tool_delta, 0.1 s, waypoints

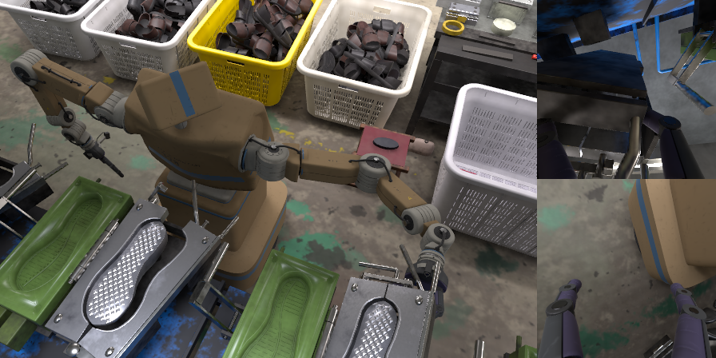R -644 1331 1066, 32 95 0, 70 -24 -67, 126, tips 0 -74 146, 0 74 147. L 313 873 289, -46 -15 -87, 88 -20 -43, 95, tips 0 8 146, 0 -103 128. Camera 1694, 0 80 60, 100 0 0

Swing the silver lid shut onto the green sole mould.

R500499501499501499500 L436504512503500557485t500505502i500512509
